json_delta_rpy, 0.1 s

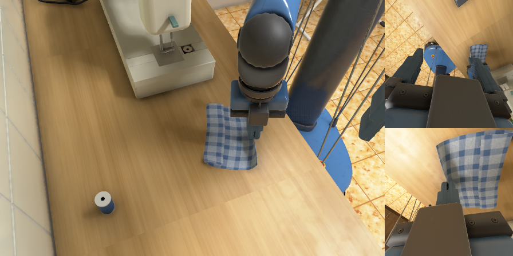R 489 -146 32, -4 12 -99, 32 -94 -12, 2. L 639 10 309, 0 0 -100, 0 -100 0, 94. Camera 862 -135 535, -53 -21 -82, -40 92 3

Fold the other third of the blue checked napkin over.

{"right": {"position": {"x": 1.7, "y": -4.7, "z": 7.3}, "rotation": {"roll": 3.7, "pitch": 1.1, "yaw": 0.1}, "grip": 0.00}}
